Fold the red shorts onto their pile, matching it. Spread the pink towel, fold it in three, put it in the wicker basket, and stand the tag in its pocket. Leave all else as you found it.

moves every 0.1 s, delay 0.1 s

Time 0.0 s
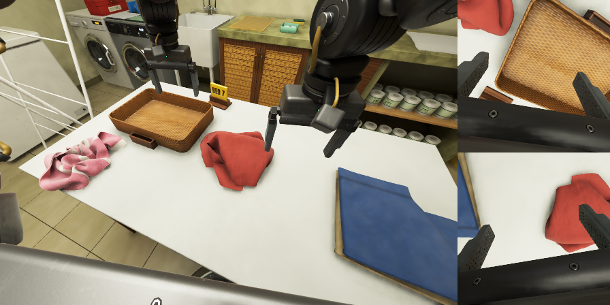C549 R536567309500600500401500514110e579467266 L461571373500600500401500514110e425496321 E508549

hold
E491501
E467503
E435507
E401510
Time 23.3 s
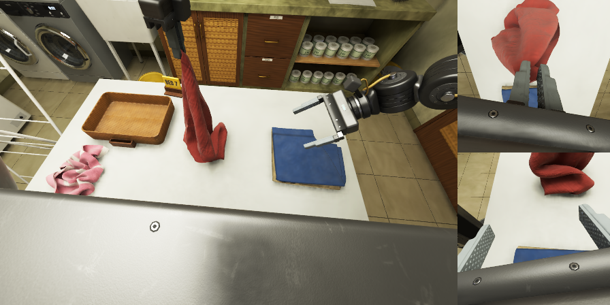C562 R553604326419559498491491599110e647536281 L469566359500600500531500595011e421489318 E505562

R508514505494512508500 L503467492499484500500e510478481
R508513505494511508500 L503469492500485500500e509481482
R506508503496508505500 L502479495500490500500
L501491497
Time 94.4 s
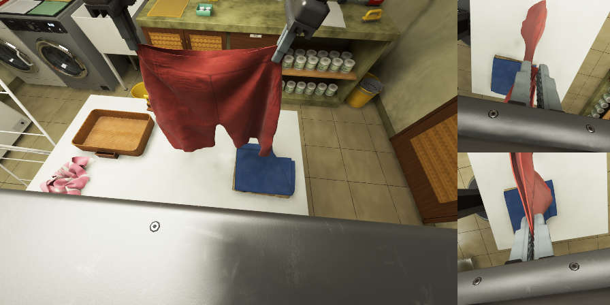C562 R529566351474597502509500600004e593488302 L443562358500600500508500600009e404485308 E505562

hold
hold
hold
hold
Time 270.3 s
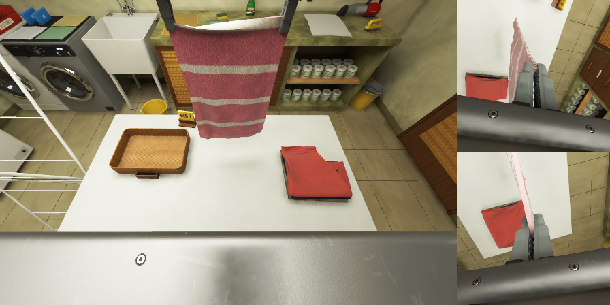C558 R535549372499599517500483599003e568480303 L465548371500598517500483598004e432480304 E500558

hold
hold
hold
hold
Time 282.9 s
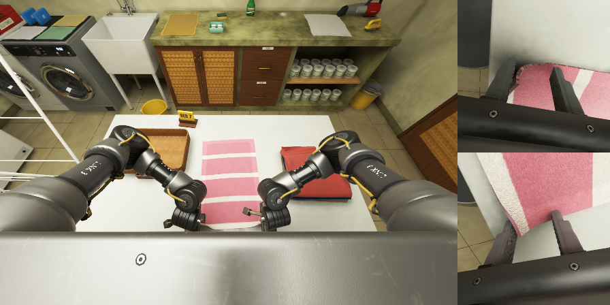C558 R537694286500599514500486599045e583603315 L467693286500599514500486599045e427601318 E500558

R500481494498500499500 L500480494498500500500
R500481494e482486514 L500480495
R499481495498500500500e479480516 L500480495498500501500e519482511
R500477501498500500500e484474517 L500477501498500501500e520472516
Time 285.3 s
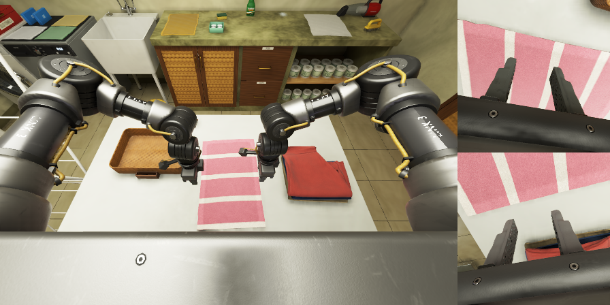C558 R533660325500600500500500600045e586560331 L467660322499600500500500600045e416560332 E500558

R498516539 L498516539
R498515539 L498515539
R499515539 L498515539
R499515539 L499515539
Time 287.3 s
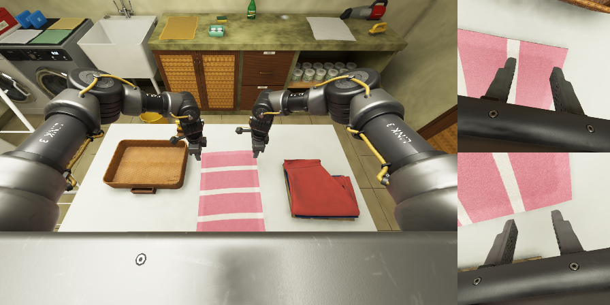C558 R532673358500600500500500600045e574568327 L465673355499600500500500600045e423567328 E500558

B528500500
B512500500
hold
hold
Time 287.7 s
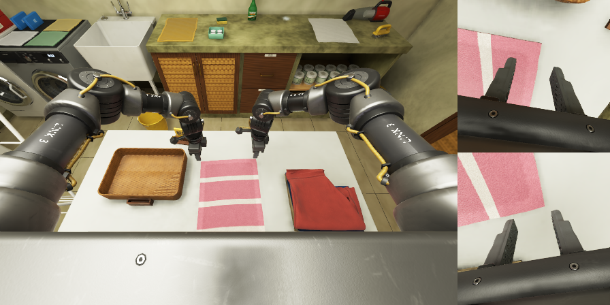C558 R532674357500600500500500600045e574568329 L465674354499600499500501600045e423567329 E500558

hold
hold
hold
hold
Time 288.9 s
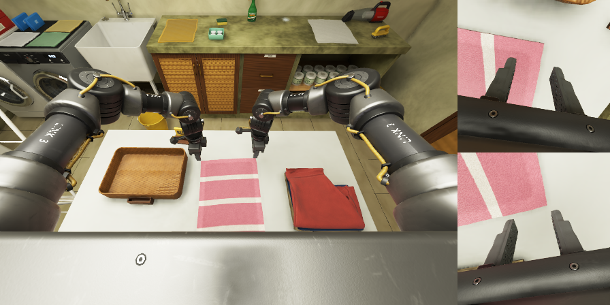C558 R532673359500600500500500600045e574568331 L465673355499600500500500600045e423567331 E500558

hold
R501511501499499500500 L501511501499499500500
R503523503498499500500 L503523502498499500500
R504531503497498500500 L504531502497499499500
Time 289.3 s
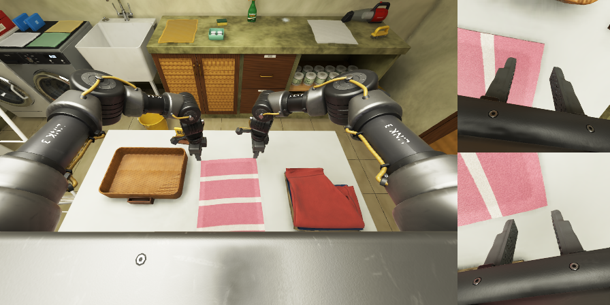C558 R532675359500600499499501600045e573569332 L465675356499600499499501600045e423568332 E500558

R504530503497498500500 L504530503498498499500
R504530502498498500500 L503530503498498500500
R503527502498499500500 L504528502498498500500
R503521501 L503521501
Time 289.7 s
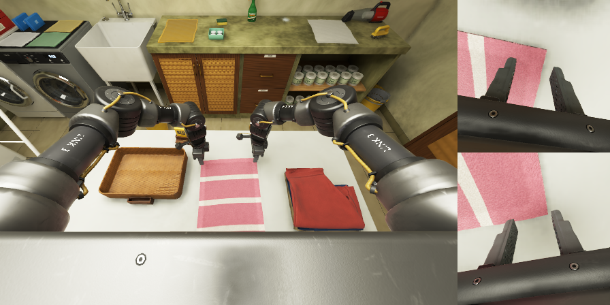C558 R534687360500600496497504600045e568577329 L467687357500600496497504600045e430578330 E500558

R501514501 L501514500
R500510500 L500509501
R500509500 L500509500
R500509500 L500509500
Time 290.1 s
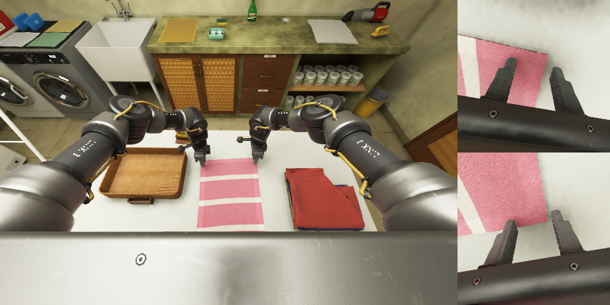C558 R534693360500600495497505600045e564583328 L468693357500600495496505600045e434583328 E500558

R500509500 L500509500
R500508500 L500509500
R500508500 L500508499
L500505499
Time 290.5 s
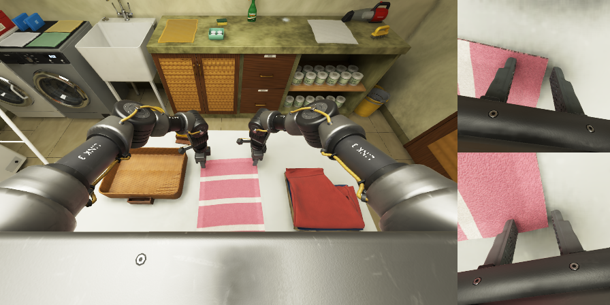C558 R534696360500600495497505600045e562586326 L468696357500600495496505600045e436586327 E500558

L500502500
hold
R500501500
hold
hold
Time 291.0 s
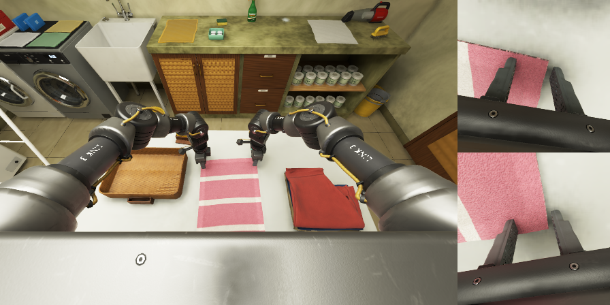C558 R534698361500600495497505600045e561587326 L468698357500600495496505600045e437587327 E500558

R500500500500500500494 L500501500500500500494
hold
R500501500
hold
R500501500500500500495 L500501500500500500495
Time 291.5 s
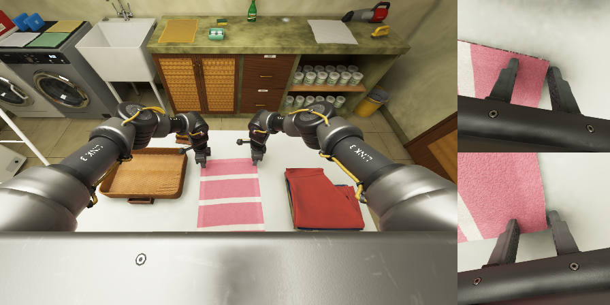C558 R534697361500600495497505600040e561587326 L468698357500600495496505600039e437587327 E500558

hold
R500501501500500500497
hold
hold
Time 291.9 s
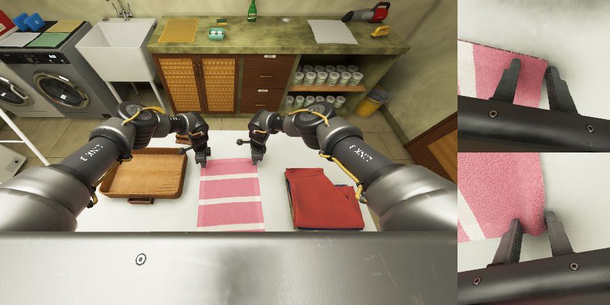C558 R534698360500600494497506600032e561587326 L468698357500600494496506600034e437587327 E500558

hold
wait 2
R500501500501500500503
hold
hold
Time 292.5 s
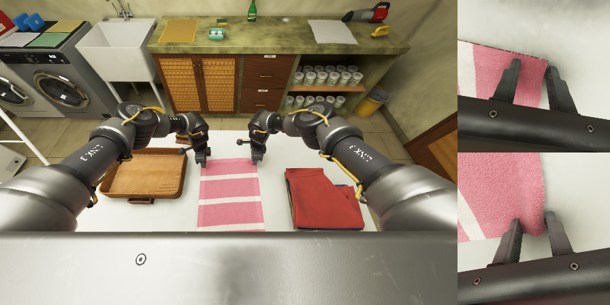C558 R534698360500600495497505600035e561587326 L468698357500600495496505600034e437587327 E500558

R500501500500500500497
hold
hold
hold
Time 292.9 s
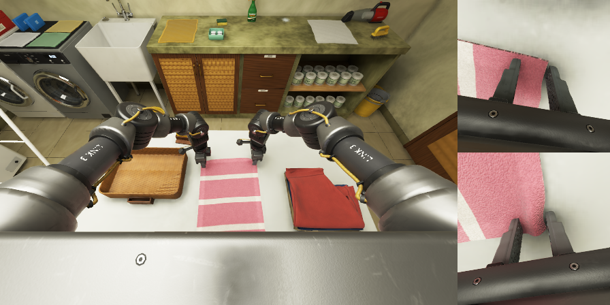C558 R534698360500600495497505600032e561587326 L468698357500600494496506600034e437587327 E500558

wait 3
R500501501500500500503
hold
hold
R500501500500500500497
hold
hold
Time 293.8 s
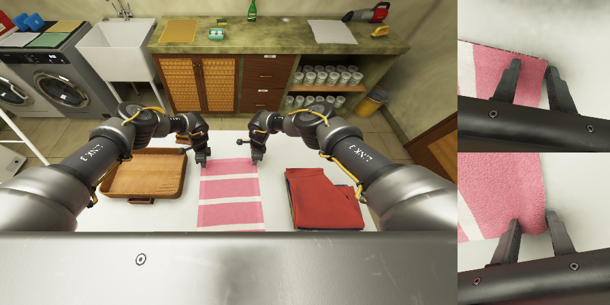C558 R534698361500600494497506600035e561587326 L468698357500600494496506600034e437587327 E500558

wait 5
R500501500500500500503
hold
hold
hold
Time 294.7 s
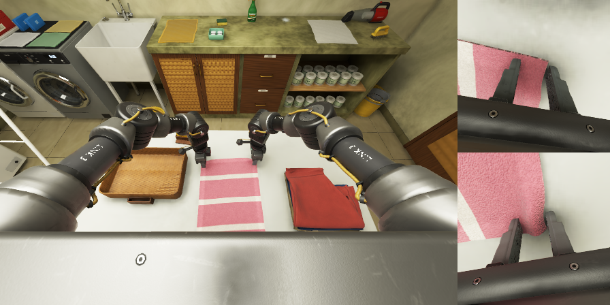C558 R534698360500600494497506600035e560587326 L468698357500600494496506600034e437587327 E500558

R500501500501500500497 L499501501500500500497
L499501501500500500490
L500501500500500500497
L500501500501500500490
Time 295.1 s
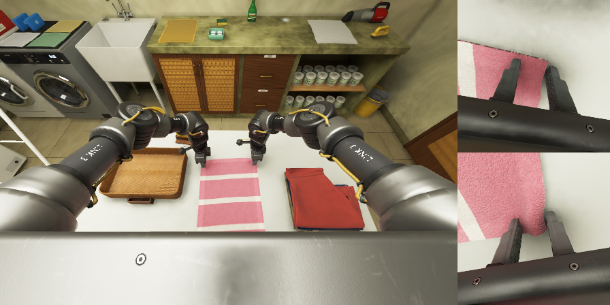C558 R534698360500600495497505600032e561587326 L467698357500600494497506600027e437587327 E500558

L500501501501500500509
R501501501
L500501500
R500501501500500500496 L500501500500500500503
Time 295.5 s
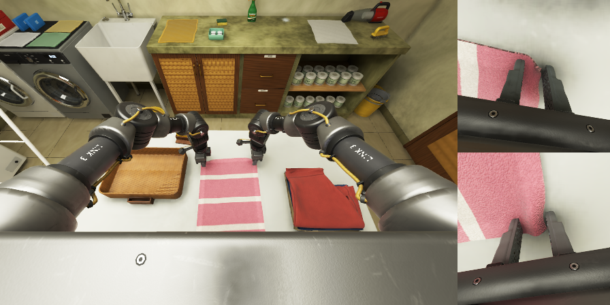C558 R534697360500600495497505600032e561587326 L468697357500600495497505600032e437587327 E500558

hold
hold
hold
hold
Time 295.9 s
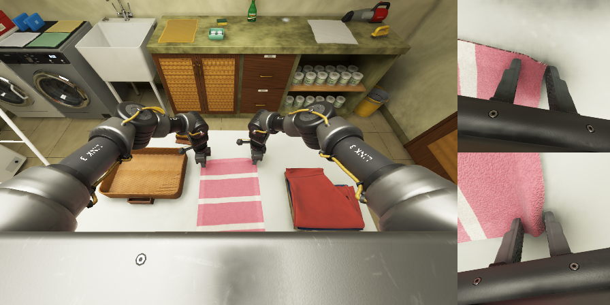C558 R534698360500600495497505600028e561587326 L468698357500600495497505600033e437587327 E500558

hold
R500501500500500500495 L499501500500500500495
hold
R501501501500500500497
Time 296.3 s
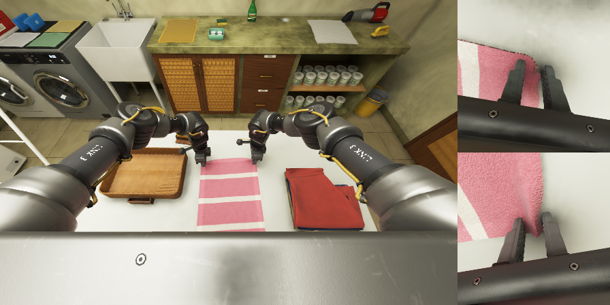C558 R534697360500600495497505600023e561587326 L468697357500600495497505600023e437587327 E500558

L500501501
L500501501500500500497
R500501500 L500501501500500500509
hold
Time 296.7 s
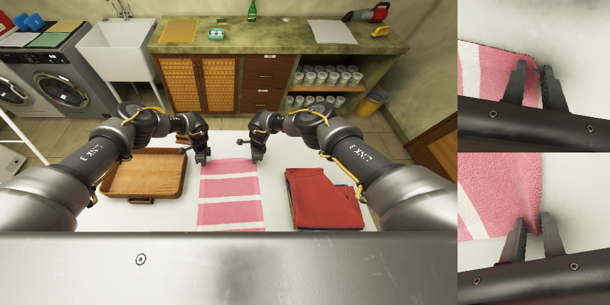C558 R534697361500600494497506600021e561587326 L468697357500600494497506600020e437587327 E500558

hold
R500501501500500500503 L499501500
R500501500500500500497 L499501500500499500495
R500501500
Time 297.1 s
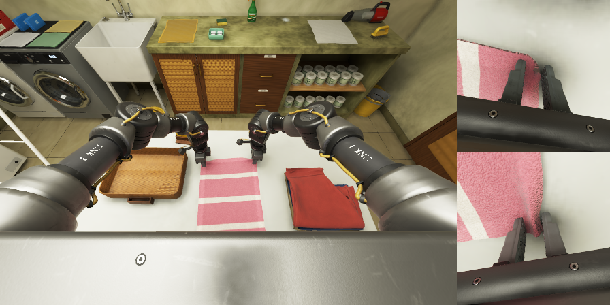C558 R534697361500600494497506600024e561587326 L468697357500600494497506600022e437587327 E500558

hold
R500501501501500500497 L500501500501500500497
hold
hold
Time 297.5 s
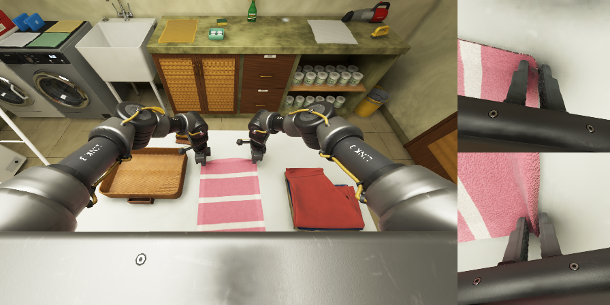C558 R534697361500600495496505600015e561587326 L468697357500600495496505600015e436587327 E500558

R500501501500500500500
R500501501500500500497 L500501501500500500496
hold
R500501500500500500497
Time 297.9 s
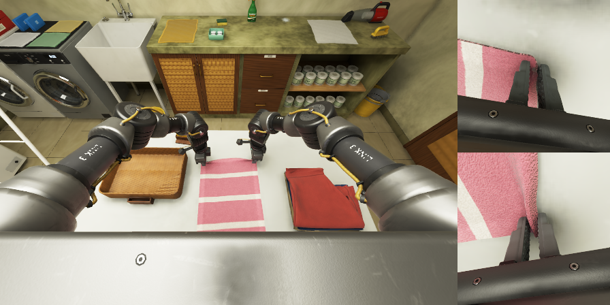C558 R534697361500600495496505600013e561587326 L468697357500600495496505600012e436587327 E500558

hold
R501501500500500500497 L499501500500500500496
hold
hold
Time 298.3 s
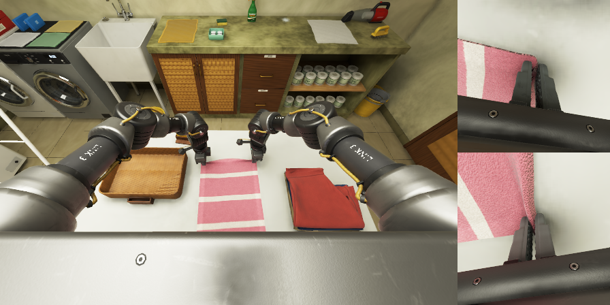C558 R534697361500600495496505600006e561587326 L468697357500600495496505600007e436587327 E500558

hold
hold
R500501500500500500490
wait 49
R500495499 L500495498
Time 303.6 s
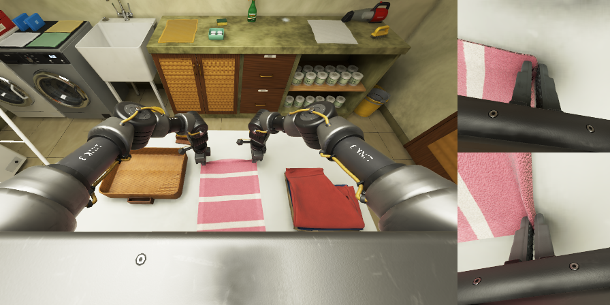C558 R534697360500600495496505600005e561587326 L468697357501600495496505600007e436587327 E500558

R500489497501500500500 L500489496
R501484496 L500485495501500500495
R501483494501500500500 L500483495e489484506
R501483495 L500483495501500500500
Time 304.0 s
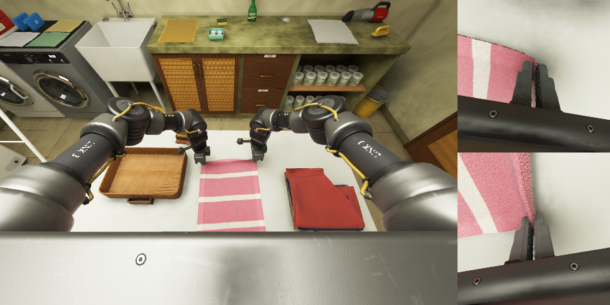C558 R534693359500600496496504600005e565583327 L468693355500600496496504600006e433584327 E500558

R500484494501500500500 L500483494
R500482491501500500500 L500483490501500500500
R500482487501500500500 L501481487502500500500
R501481484502500500500 L500481484
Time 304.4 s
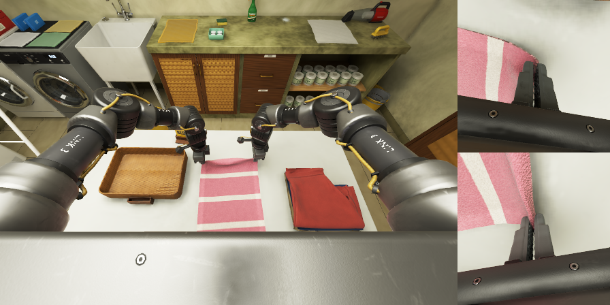C558 R535686356500600497496503600005e571578329 L468687352500600497496503600004e428578329 E500558

R501481483 L501481483502500500500
R501480483502500500500 L501481483
R502482485 L501482485501500500500
R501489490 L500488491
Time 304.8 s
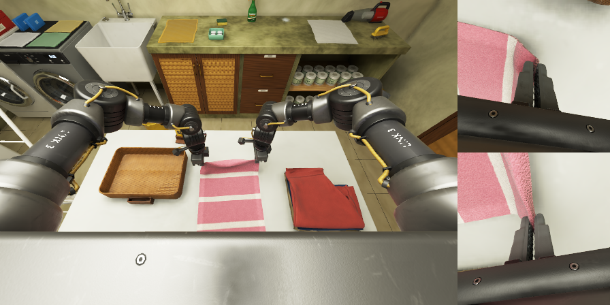C558 R535679350500600500496500600005e578572330 L468679346500600500496500600004e422574330 E500558

hold
hold
hold
R500500500
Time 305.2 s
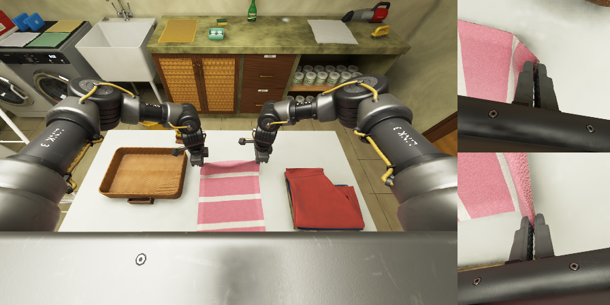C558 R535677348500600500497500600005e580570330 L468677345500600499496501600004e420572330 E500558

hold
L500500499 B498500500
L500500499501500500500 B488500500
B473500500
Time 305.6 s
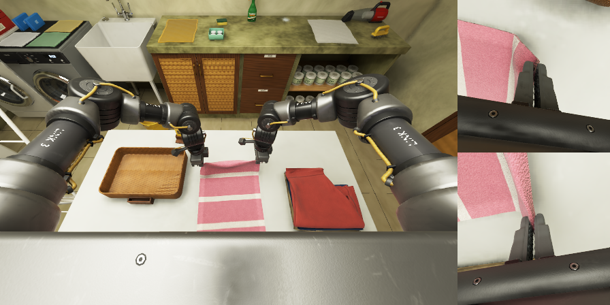C558 R535677348500600499496501600005e580570330 L468677344500600499496501600004e420572330 E500558

R500498497501500500500 B459500500
B451500500
B450500501
B456500501
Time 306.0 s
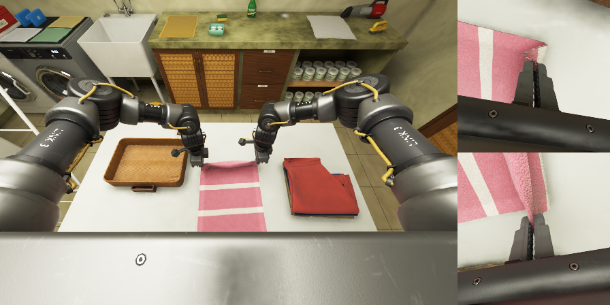C558 R535677347500600500496500600005e580570331 L468677343500600500496500600004e420572331 E500558

B468500500
B486500500
hold
hold
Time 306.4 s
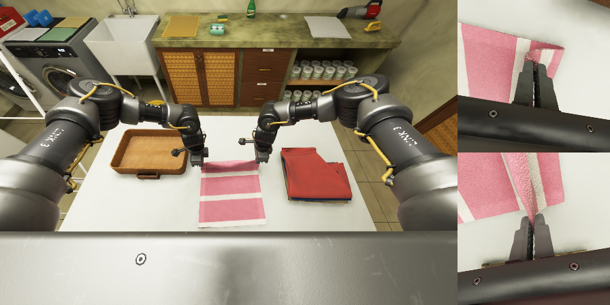C558 R535677349500600501496499600005e580571332 L468676345500600501496499600004e420572332 E500558

hold
hold
L500497496
hold
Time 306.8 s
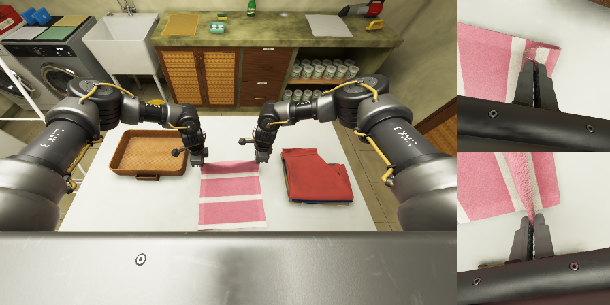C558 R535677348500600500496500600005e580570331 L468677345500600500496500600004e420572331 E500558

R500501502
hold
hold
hold
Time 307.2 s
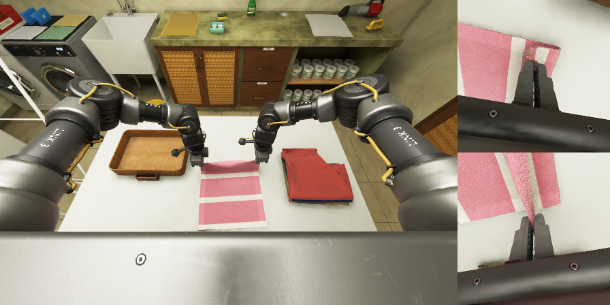C558 R535677348500600500496500600005e580570329 L468677344500600500496500600004e420572329 E500558

R501505492503500500500 L501505492503500500500
R501511486506500500500 L502511486505500500500
R502516482507500500500 L502516483507500500500
R502515483507500500500 L502515483507500500500
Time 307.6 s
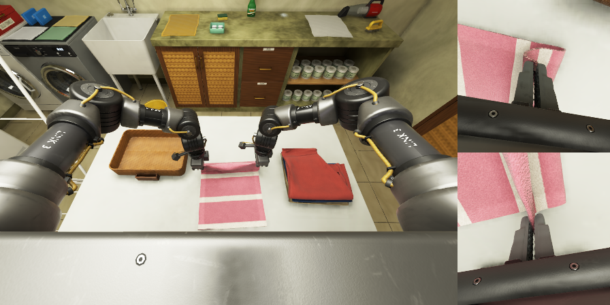C558 R535680345500600505496495600005e581572330 L468680341500600504496496600004e420574330 E500558

R502515482507500500500 L501515482507501500500
R502515482507500500500 L501515482507501500500
R501513487506500501500 L501513487506500500500
R501511491504500500500 L501511491504500500500
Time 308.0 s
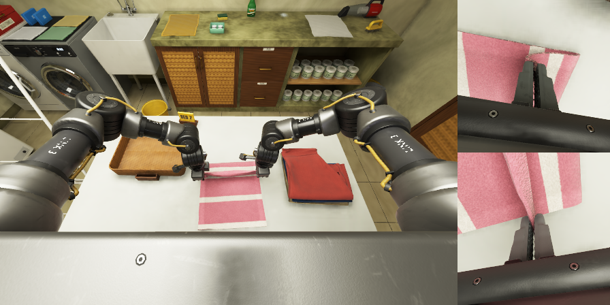C558 R536686338500599514496486599005e584577328 L469686335501599513497487599004e419580328 E500558

R500510494503500500500 L501510494503500500500
R500510494503500500500 L500510494503500500500
R500510494 L500509494503500500500
R500509495503500500500 L500509494503500500500
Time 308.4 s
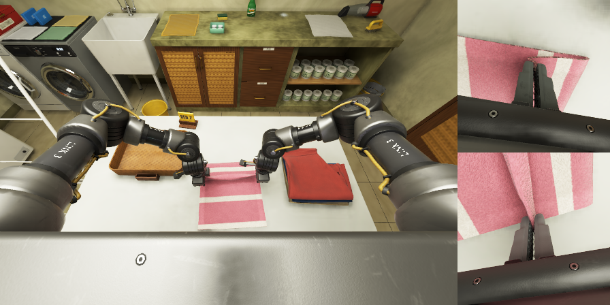C558 R536690335500598518496482598005e584581326 L469690332500598518497482598004e419584326 E500558

R500509494503500500500 L501509494
R500508494503500500500 L501509495502500500500e504506498
R500505497 L500505497502500500500
hold
